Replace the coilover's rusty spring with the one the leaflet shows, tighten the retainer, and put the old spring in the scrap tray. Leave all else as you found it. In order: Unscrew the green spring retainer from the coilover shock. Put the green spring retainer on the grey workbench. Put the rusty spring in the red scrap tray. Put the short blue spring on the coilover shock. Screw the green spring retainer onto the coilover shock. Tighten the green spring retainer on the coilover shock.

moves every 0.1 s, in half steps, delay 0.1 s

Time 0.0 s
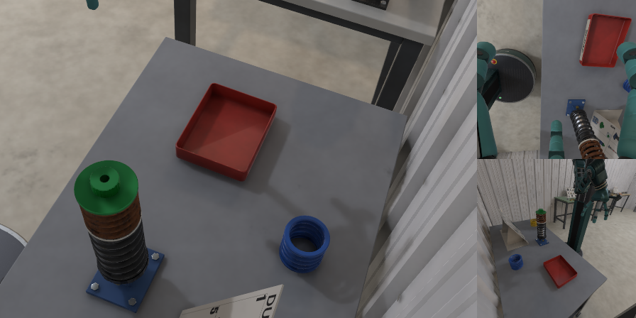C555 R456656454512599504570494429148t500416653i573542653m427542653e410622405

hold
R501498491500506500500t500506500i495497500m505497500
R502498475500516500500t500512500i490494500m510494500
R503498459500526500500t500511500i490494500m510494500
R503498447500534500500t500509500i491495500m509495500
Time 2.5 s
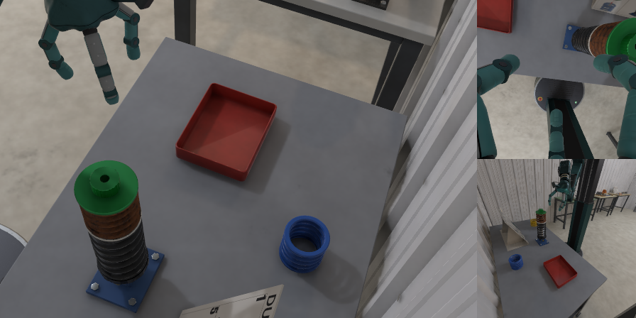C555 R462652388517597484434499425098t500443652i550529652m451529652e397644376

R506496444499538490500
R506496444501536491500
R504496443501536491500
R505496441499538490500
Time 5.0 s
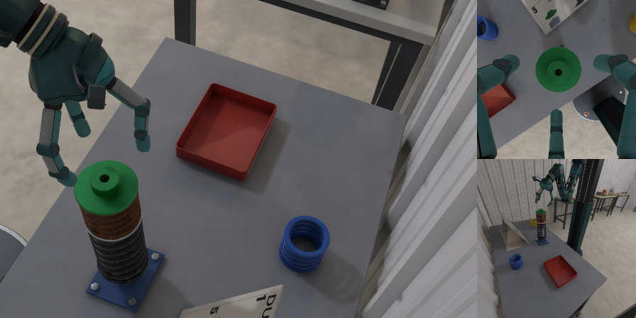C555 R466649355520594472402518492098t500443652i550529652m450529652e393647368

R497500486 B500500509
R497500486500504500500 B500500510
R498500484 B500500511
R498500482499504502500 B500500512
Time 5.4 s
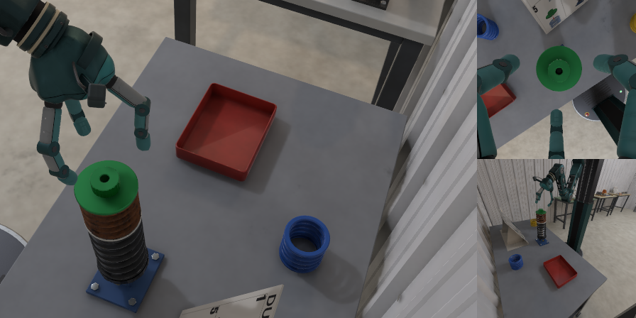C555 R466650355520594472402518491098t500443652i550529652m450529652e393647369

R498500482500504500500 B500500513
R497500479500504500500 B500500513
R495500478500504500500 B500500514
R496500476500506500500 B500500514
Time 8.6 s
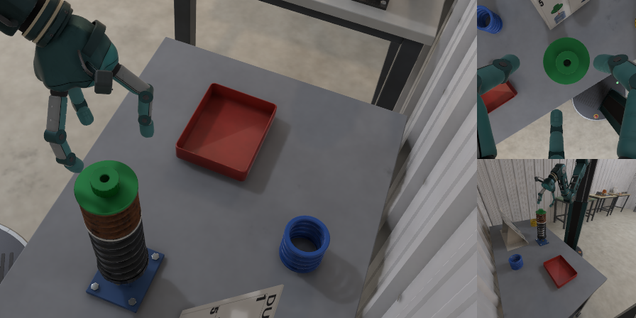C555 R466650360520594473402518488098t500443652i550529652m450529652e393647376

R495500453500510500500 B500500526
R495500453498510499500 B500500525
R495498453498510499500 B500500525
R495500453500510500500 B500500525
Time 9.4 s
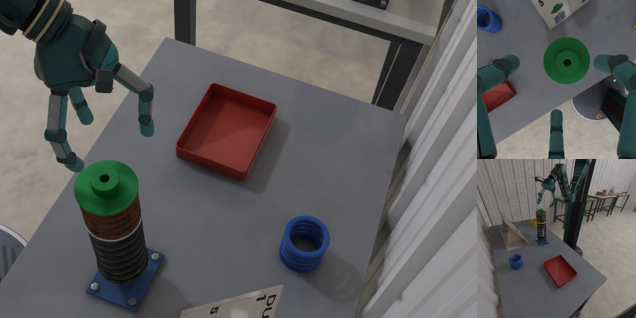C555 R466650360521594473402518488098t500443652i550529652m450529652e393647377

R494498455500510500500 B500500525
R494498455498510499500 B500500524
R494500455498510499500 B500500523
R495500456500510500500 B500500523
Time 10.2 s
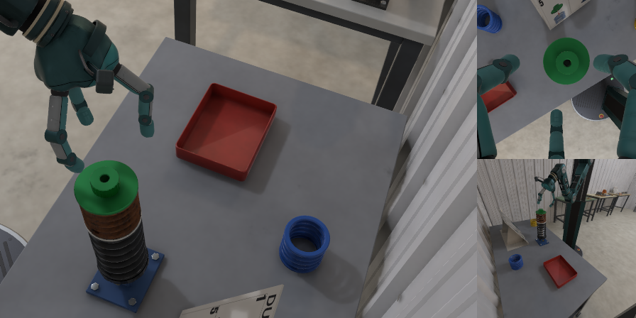C555 R466650360520594473402517487098t500443652i550529652m450529652e393647379

R495500461500508500500 B500500522
R495500461500508500500 B500500521
R495500461500508500500 B500500520
R495500461498508499500 B500500520
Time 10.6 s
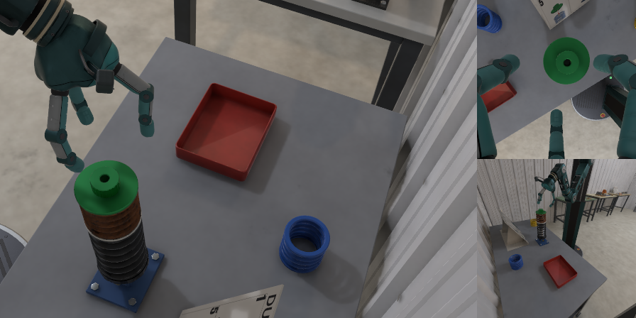C555 R466650360520594473402517488098t500443652i550529652m450529652e393646379

R495500463498508499500 B500500519
R494500465500508500500 B500500518
R494500465500508500500 B500500518
R496500466500508500500 B500500518
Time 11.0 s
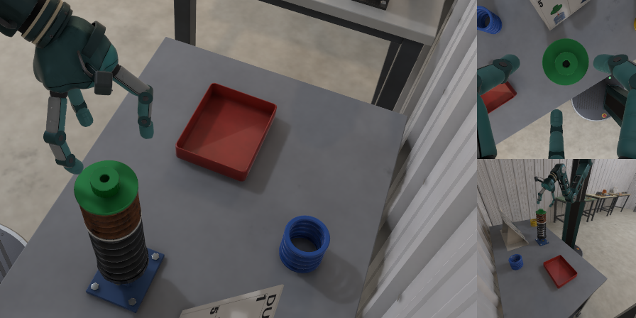C555 R466650359521594473402518488098t500443652i550529652m450529652e392646379

R496500469500508500500 B500500517
R496498469500508500500 B500500516
R496500469500506500500 B500500515
R497500472500506500500 B500500514
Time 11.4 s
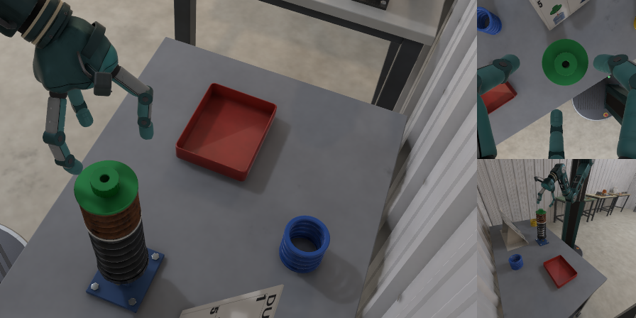C555 R466650359520594473402518488098t500443652i550529652m450529652e392646380

R497500472500506500500 B500500513
R498498475500506500500 B500500513
R496500476498506499500 B500500512
R495500478 B500500511
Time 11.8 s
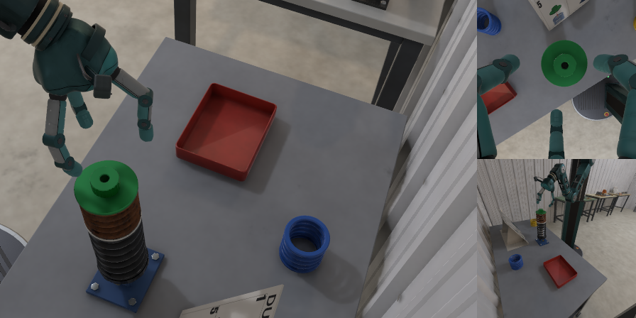C555 R466649358520594473402518489098t500443652i550529652m450529652e392646380

R497500479500504500500 B500500511
R497498479500506500500 B500500510
R498500482 B500500509
R498500482500504500500 B500500508
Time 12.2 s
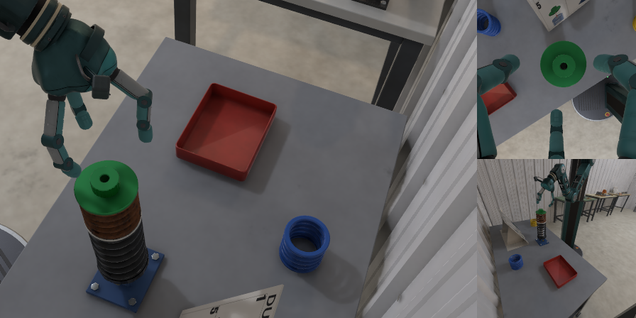C555 R466649358520594472402518489098t500443652i550529652m450529652e391646380

R499500483 B500500507
R498500484500504500500 B500500506
R499500487 B500500506
R498500489499502502500 B500500505
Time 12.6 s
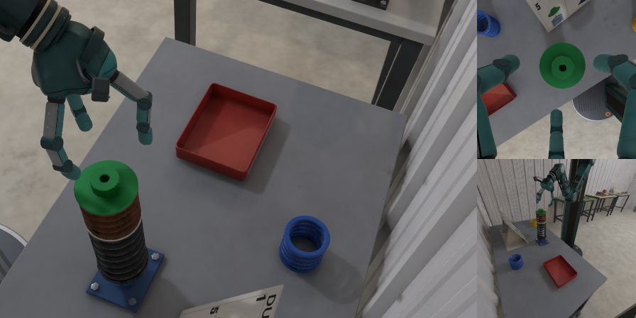C555 R466650357520594472402518490098t500443652i550529652m450529652e391645380

R498500492499502502500 B500500504
R498500492500502500500
R498500492 B500500502
R497500493500502500500
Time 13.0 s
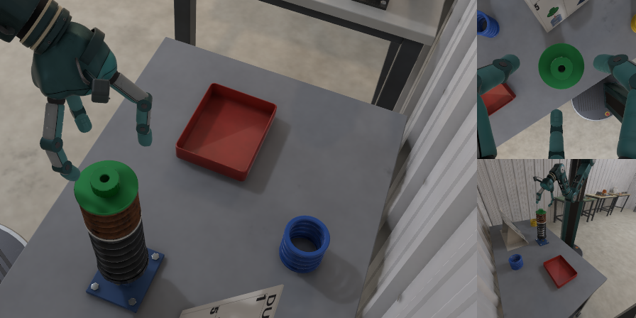C555 R466649356520594472402518490098t500443652i550529652m450529652e392645380

R497500486500504500500
R497500479500504500500
R495500482500504500500 B502500500
R495500490 B503500500
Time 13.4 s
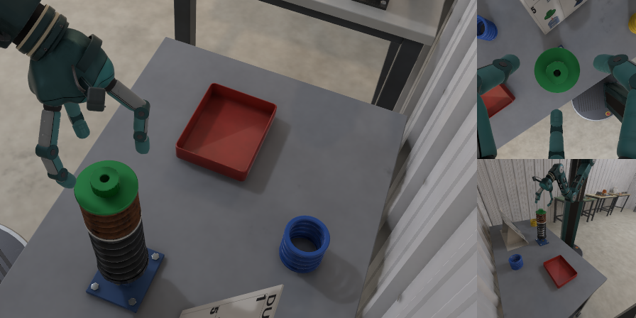C555 R465650353519594472402518492098t500443652i550529652m450529652e391645379

R496500495 B504500500
R495500497 B504500500
R492500495 B505500500
R489500491 B506500499
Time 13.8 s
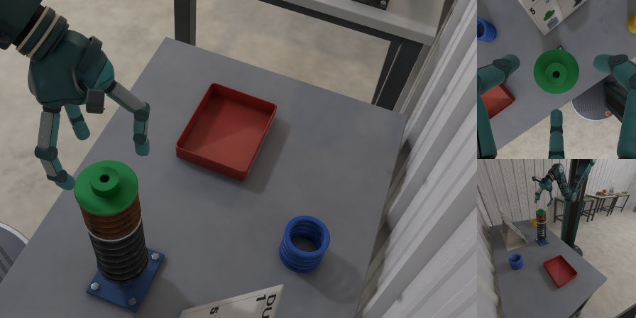C555 R465650353519594472402518493098t500443652i550529652m450529652e392645379

R488498490 B508500499
R488500490 B509500500
R488500490 B509500500
R486500488 B509500500
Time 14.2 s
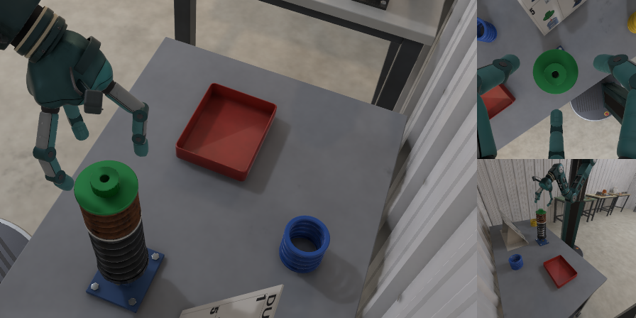C555 R465650353519594472402518493098t500443652i550529652m450529652e393646380

R485500486 B510500500
R482500484 B511500500
R482500484 B512500500
R482500484 B513500500
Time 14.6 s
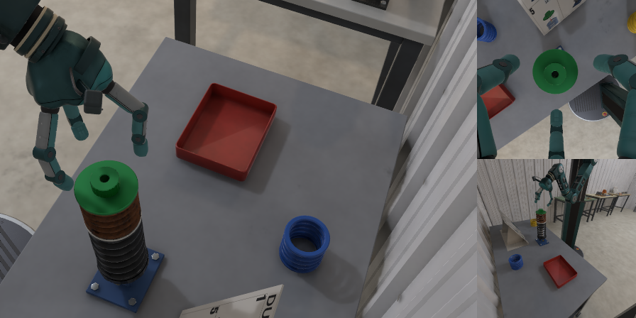C555 R465649353519594472402518493098t500443652i550529652m450529652e394647382

R482500484 B514500500
R480500482 B514500500
R479500481 B514500500
R478500479 B515500500
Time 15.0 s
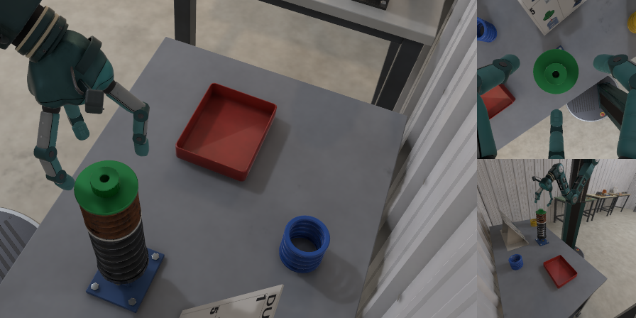C555 R465649353519594472402518493098t500443652i550529652m450529652e396648384

R477500477 B515500500
R478500479 B516500500
R477500480 B516500500
R475500479 B517500500
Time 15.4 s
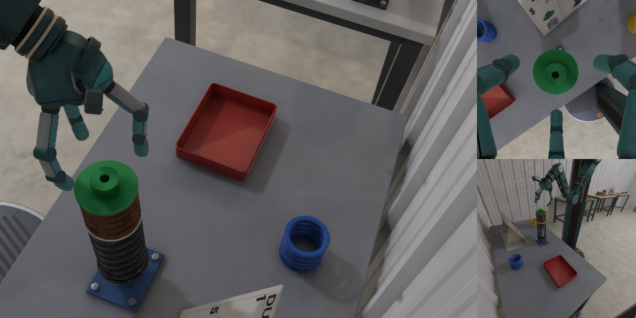C555 R465649353519594472402518493098t500443652i550529652m450529652e398648386

R475500479 B517500500
R475500476 B517500500
R475500476 B517500500
R475500476 B517500500
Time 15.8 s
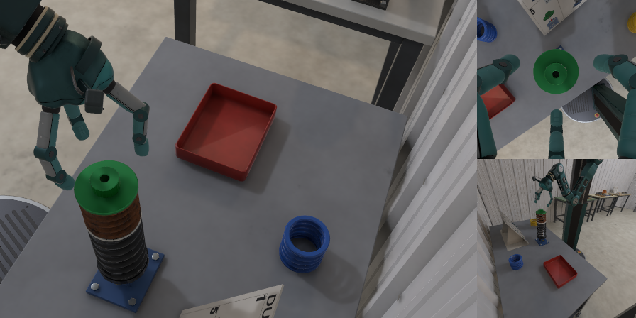C555 R465649353519594472402518493098t500443652i550529652m450529652e401649389

R475500476 B518500500
R475500476 B518500500
R475500476 B518500500
R475500476 B517500500
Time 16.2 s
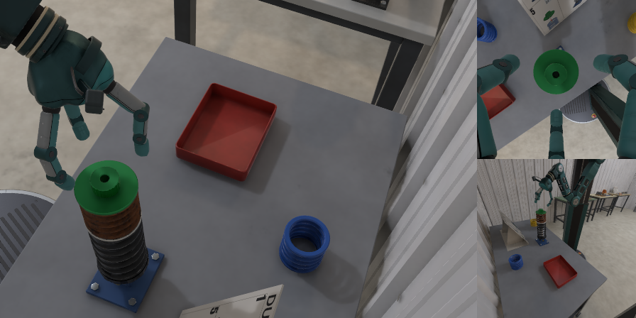C555 R465649353519594472402518493098t500443652i550529652m450529652e403650392

R473500475 B517500500
R473500475 B517500500
R474500478 B517500500
R475500479 B517500500
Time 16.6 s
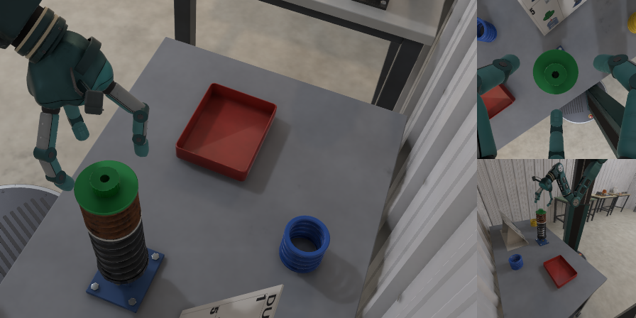C555 R465649353519594472402518493098t500443652i550529652m450529652e406650395

R477500480 B516500499
R478500479 B516500499
R477500477 B516500500
R477500477 B515500500
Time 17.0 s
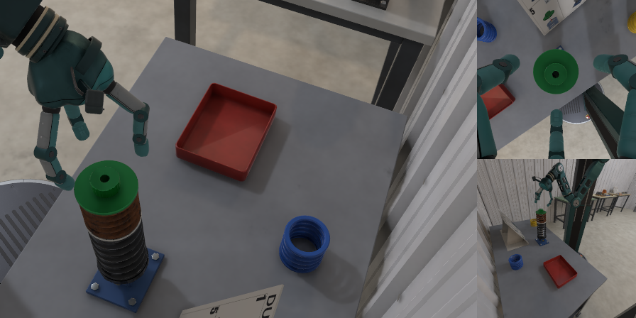C555 R465650353519594472402518493098t500443652i550529652m450529652e409650398

R479500481 B514500500
R479498481 B514500500
R479498481 B514500500
R482500484 B513500500
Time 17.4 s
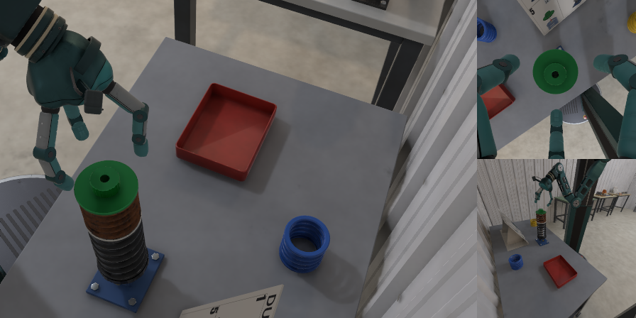C555 R465649353519594472402518493098t500443652i550529652m450529652e411650400

R482502484 B512500500
R484500485 B512500500
R484500485 B511500500
R485500486 B510500500
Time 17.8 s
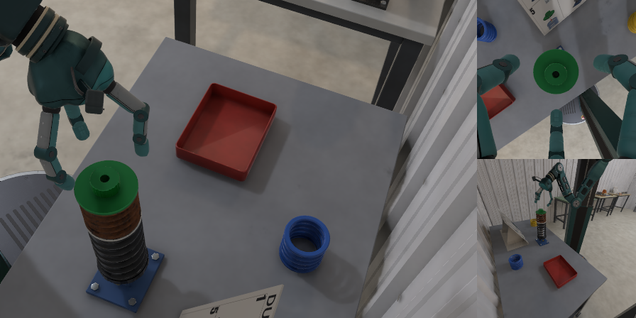C555 R465649353519594472402518493098t500443652i550529652m450529652e414650402

R486500488 B509500500
R486500488 B509500500
R488500490 B508500500
R491500492 B507500500
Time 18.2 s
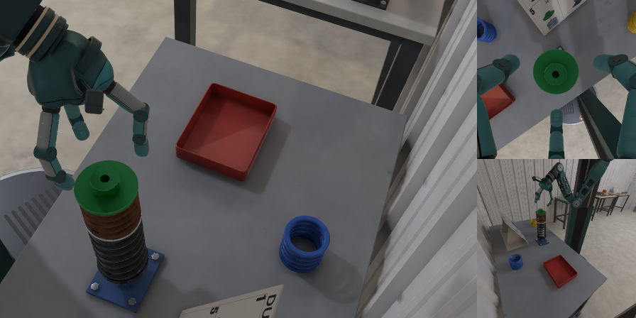C555 R465650353519594472402518493098t500443652i550529652m450529652e415650404

R491500492 B506500500
R493500493 B505500500
R494500494 B504500500
R495500497
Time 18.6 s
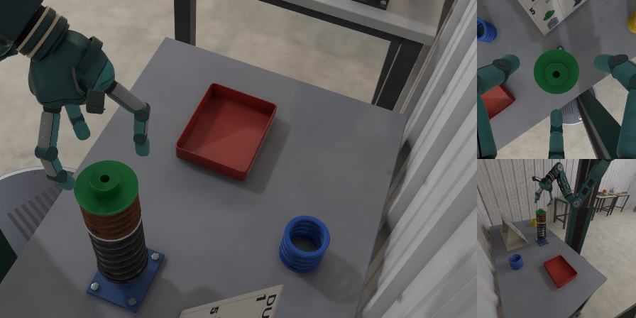C555 R466650353519594472402518493098t500443652i550529652m450529652e417650404

R497498498 B502500500
R497498498
hold
hold
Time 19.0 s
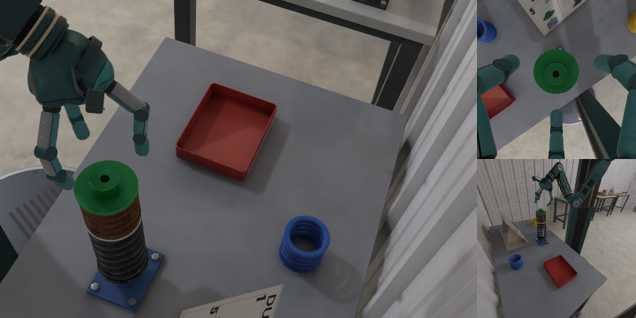C555 R465649353519594472402517493098t500443652i550529652m450529652e417650405

R501510498511512502500t500502500i498499500m502499500
R502522497521524504500t500508500i493496500m507496500
R505530496524530506500t500512500i489494500m511494500
R505532496523530508500t500512500i489494500m511494500
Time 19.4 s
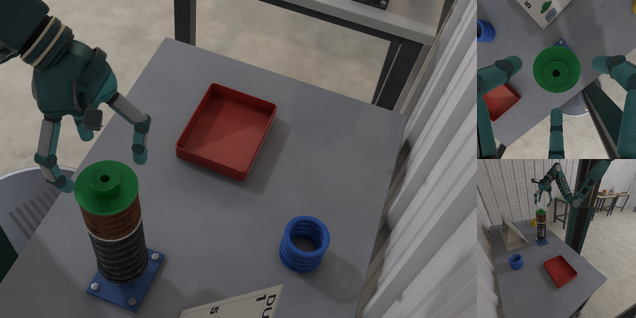C555 R465653353514597479401515506088t500448652i546526652m454526652e418649404

R505534496522528510500t500512500i490494500m510494500
R505532496522528510500t500512500i490494500m510494500
R505530496520530510500t500512500i490494500m510494500
R504528498515532510500t500512500i490494500m510494500
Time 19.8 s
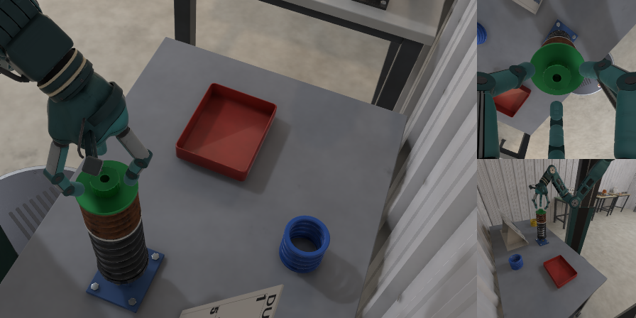C555 R466660352504600495404505529058t500464653i533519652m467519652e421648402

R501524498508536505500t500512500i490494500m510494500
R500518500502538501500t500505500i490494500m510494500
R499510502500532500500t500505500i496498500m501500500
R499504502500526500500t500506497i494497497m506496497
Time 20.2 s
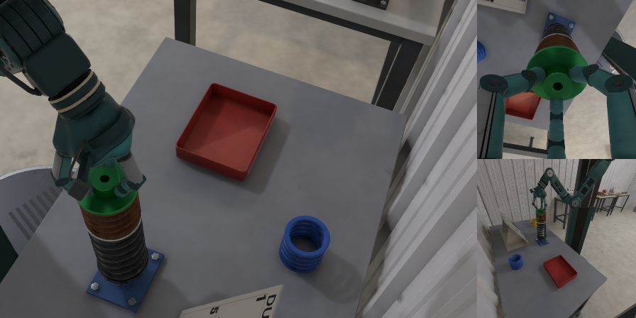C555 R467664352500600500415500553037t500475653i523513653m476514653e422648403

R500502500500516500500t500517492i481489489m519489489
Rt500526486i469482480m531482480
Rt500528485i467481478m534480478
R499500502i467481478
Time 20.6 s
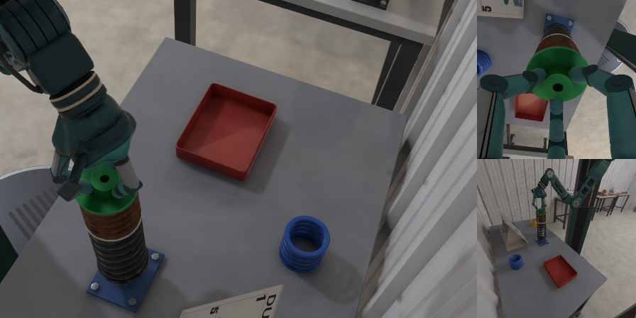C555 R467665352500600500421500561033t500478651i522513652m478513651e422648405

Rm533481479
R499500502500494500500
R499500502500472500500
R499500502500446500500
R499500502500434500500
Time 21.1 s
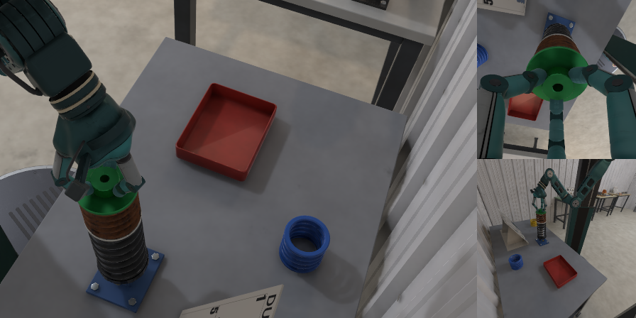C555 R467665352500600500413500549033t500478651i522513651m478513651e422648404

R497500501500432500500
R497500501500430500500
R497500501500434500500
R498500499500460500500
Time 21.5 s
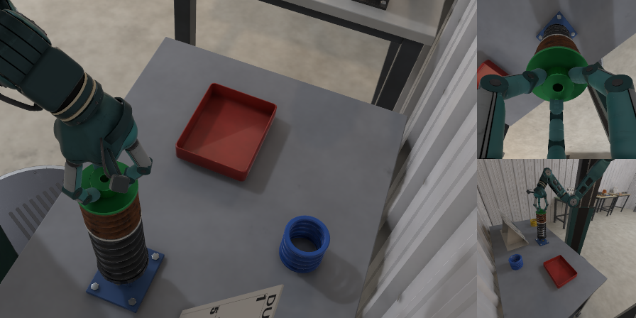C555 R467665352500600499400500500033t500478651i522513651m478513651e422646399

R498500499502486501500
hold
hold
R498496499500502500500t500520490i474485485m526485486
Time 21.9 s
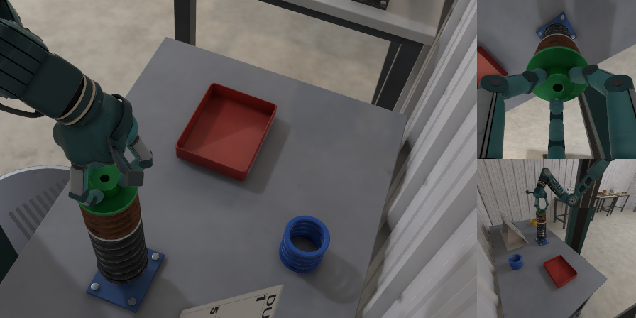C555 R467665352500600500401500488033t500478651i522513651m478513651e422645397

R498494499t500507497i490494496m509495496
R499494497500504500500t500499500i501500500m499500500
R501494496500506500500t500499500
R504494491498506499500t500499500i501501500m499500500
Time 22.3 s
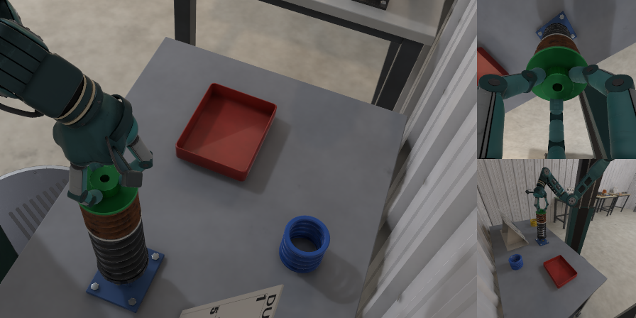C555 R467664352499600500400499491037t500476652i523513652m475514652e422645397

R504498486498506499500t500499500i502501500m500500499
R508500481500506500500t500493500i505503500m498501499
R510500478500506500500t500487500i510506500m493504499
R511502476500506500500t500483500i514508500m490506498
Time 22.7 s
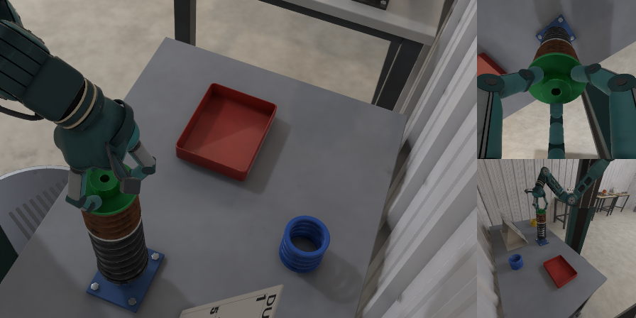C555 R468664350500600500400500495049t500471652i526515652m467519653e423644396

R510504478500506500500t500482500i516509500m487507498
R508506481498506499500t500482500i516509500m485509498
R506508487498506499500t500482500i516509500m482510498
R503512495500506500500t500484500i515509500m481511498
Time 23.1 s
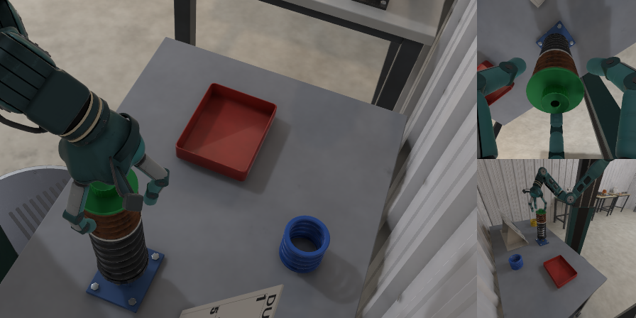C555 R470665345500600500400500500093t500448652i545526652m448530651e424642394

R500512500500506500500m494504500
Rt500495500i505503500m503498502
Rm507496502
Rm507496502
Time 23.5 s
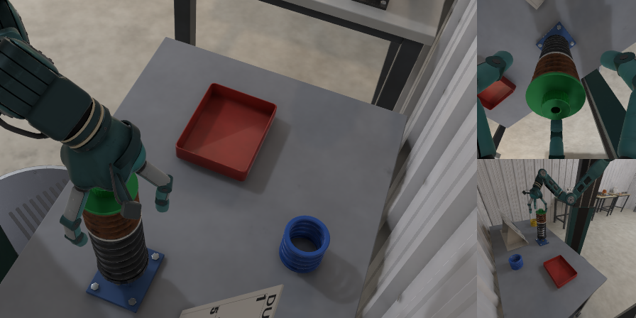C555 R470667345500600500400500503119t500435652i557533652m438536651e424643395

Rm507496502
R501502498m507496502
R501504498m508495502
R501508498m509495502
Rm509495501
Rm510494501
R502508497m511494502
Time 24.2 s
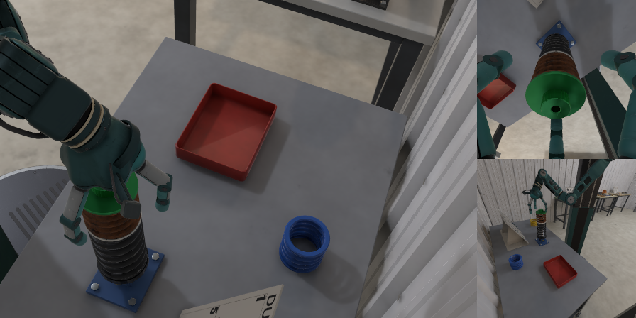C555 R470667346499600501400499503118t500435652i557533652m439535652e424643394

hold
R500506493m512493502
R483506475
R470506451m513492502
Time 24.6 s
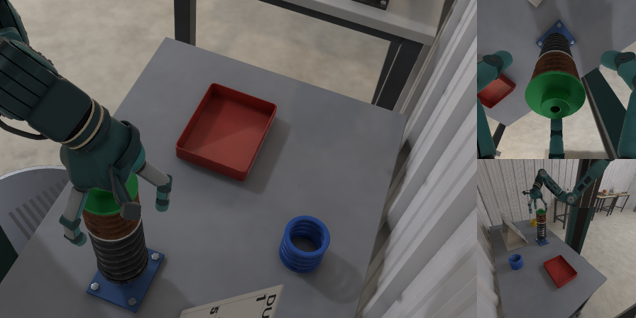C555 R469667345499600501400499503118t500434652i557533652m439535652e424643394

R482504429m516491502
R509504420m518489502
R548502434m522487502
R583502461m526485503
